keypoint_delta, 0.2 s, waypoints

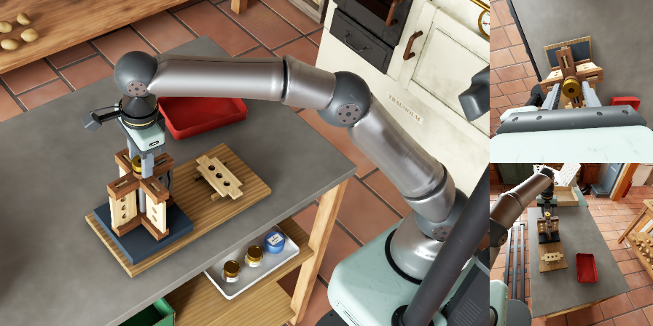R -114 964 828, 0 100 0, -54 0 84, 43. Base. Camera 1183, 7 75 66, 100 -9 0

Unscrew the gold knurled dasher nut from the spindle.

R500500500491500514509500486
